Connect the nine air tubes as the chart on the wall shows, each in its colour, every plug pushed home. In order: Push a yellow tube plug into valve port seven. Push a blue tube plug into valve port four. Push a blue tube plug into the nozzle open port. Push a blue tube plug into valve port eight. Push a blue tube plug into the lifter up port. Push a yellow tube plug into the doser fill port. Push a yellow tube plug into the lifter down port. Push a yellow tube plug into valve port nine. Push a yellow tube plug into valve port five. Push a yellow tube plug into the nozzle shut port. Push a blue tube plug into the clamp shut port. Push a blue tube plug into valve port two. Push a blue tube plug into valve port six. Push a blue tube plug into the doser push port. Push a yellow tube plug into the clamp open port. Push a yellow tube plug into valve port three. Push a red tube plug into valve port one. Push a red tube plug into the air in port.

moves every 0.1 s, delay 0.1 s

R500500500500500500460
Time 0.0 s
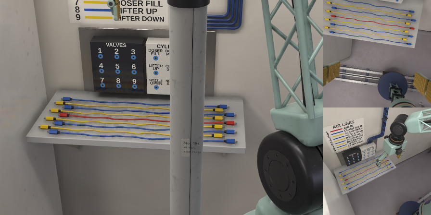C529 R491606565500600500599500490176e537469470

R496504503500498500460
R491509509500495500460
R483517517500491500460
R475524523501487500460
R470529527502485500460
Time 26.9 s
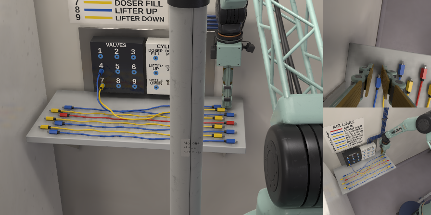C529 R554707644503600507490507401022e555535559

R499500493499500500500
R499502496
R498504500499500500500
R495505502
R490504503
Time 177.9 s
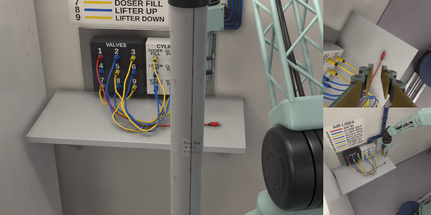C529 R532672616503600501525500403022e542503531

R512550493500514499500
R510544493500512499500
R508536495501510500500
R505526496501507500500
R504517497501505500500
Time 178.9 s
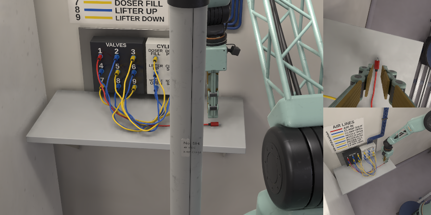C529 R538699612504600500498500400022e543518545

R498519501500496500500
R498522501500496500500
R499517500500497500500
R500512500500498500500
R500510501
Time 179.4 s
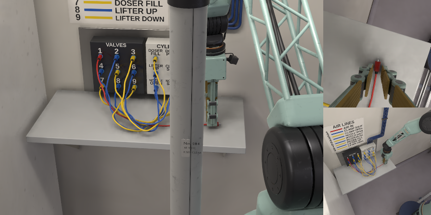C529 R537708613504600500504500400022e542523550

R500505500
R500502500
hold
R500502500
R500502500500500499490
R500502500500500499490
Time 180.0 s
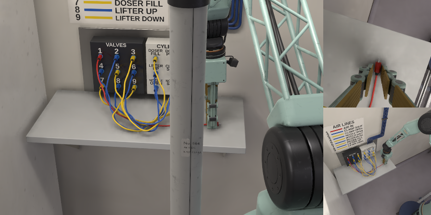C529 R537710613504600500504500400022e542525551

R500502500500500500490
hold
R499502499500500500485
hold
hold
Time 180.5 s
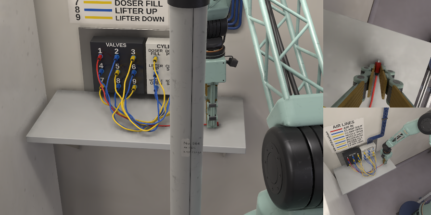C529 R537710613505600500504500400013e542525551

hold
hold
hold
R500492499
R499480498500498500500
R497466499500493500500
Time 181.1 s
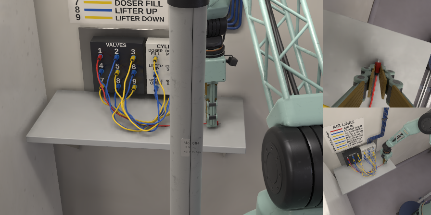C529 R537708613505600500505500400013e542524550

R494459503500489500500
R492458507499485499500
R491460508499482498500
R492463508499481498500
R492463509499481499500
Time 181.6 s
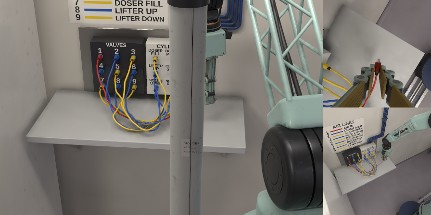C529 R533686615506600502531500405013e541511540

R492463509500482499500
R492465509500482499500
R491470510500481499500
R491478513500481500500
R490487515500481500500
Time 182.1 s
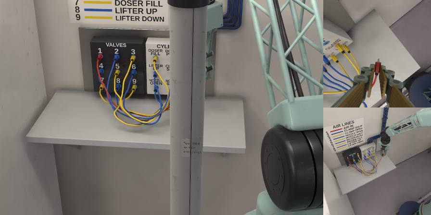C529 R528667621506600505565500424013e539503531

R490494516500482500500
R489498517500482500500
R489499518501481501500
R490500518501481501500
R490501518501482501500
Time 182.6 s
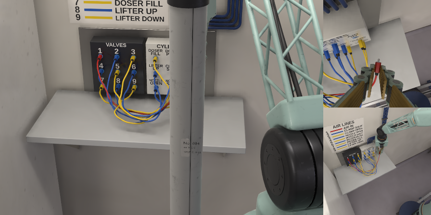C529 R523665630504600506586499449013e538506534

R490501518501482501500
R490500518501482501500
R493502518501484500500
R496506518501487500500
R499507515501490501500
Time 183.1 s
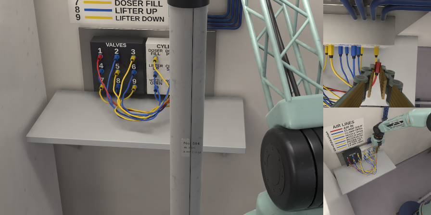C529 R519666640502600506598499482013e536513541

R501506512501493501500
hold
R501500502
hold
R500500501501500500500
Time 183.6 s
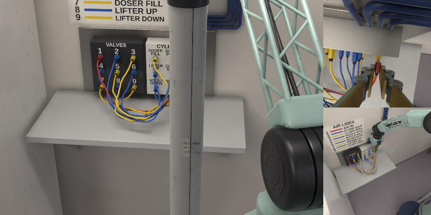C529 R519668644501600508599500488013e537515542

hold
hold
R500499503
R501499507
R501500508
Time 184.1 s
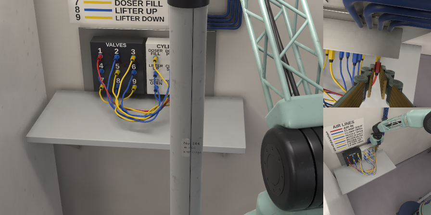C529 R519668645501600508599500488013e537516543

R501500507
R501500507
R501500509
R501500509
R501500510
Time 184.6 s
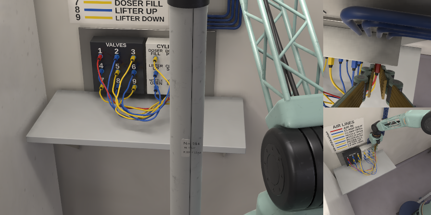C529 R519668648501600507599500488013e537519545

hold
hold
R500501503
R500501501502500500514
R500501501501500500509
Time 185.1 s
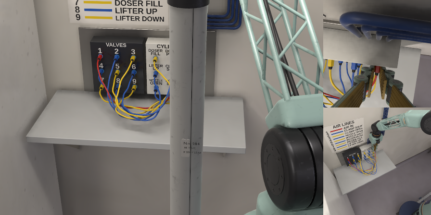C529 R520668649501600507599500488013e537519546

hold
hold
hold
hold
hold
R500491497
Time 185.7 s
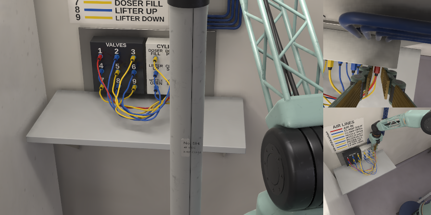C529 R520668649501600508599500488022e537519545

R499480493500500500540
R499467487500500500540
R498462481500500500540
R497465469499500500540
R496472458499500499529
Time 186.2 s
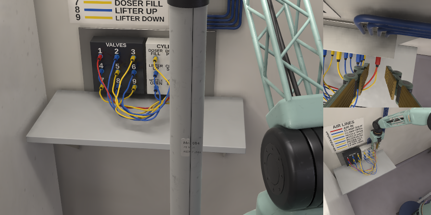C529 R519656644500600509599501488051e538510537

R496478454
R495480451
R496482451
R496483453
R496485459
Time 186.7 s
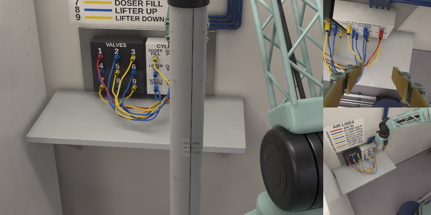C529 R516643619501599510599500488080e538491516

R497487465
R498491475
R499494484
R499498492
hold
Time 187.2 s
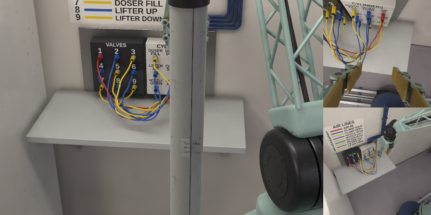C529 R514637602501600510599500488080e538482502

hold
hold
hold
hold
hold
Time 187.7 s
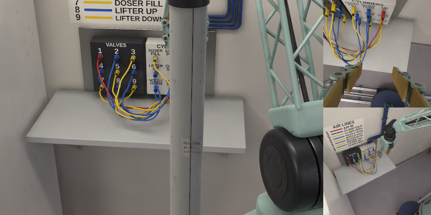C529 R514637602501600508599500488080e538483503

hold
hold
hold
hold
hold
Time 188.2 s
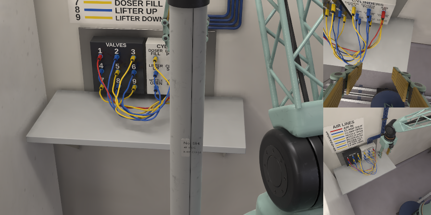C529 R514637602501600508599500488080e538483503

hold
hold
hold
hold
hold
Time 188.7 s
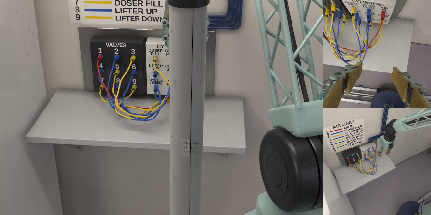C529 R514637602501600508599500488080e538483503

done
